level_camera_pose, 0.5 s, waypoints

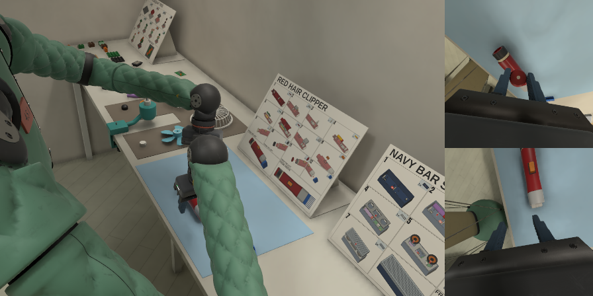R -55 674 787, -17 93 31, 88 0 48, 56. L -48 693 972, -6 97 -25, 96 -1 -27, 34. Camera 785, 1 54 84, 100 -3 0
R486668447483593531588500548056 L488673493494597475596499473034

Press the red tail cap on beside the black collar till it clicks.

R485676474483593533588500547056 L472677506524576440593500537026
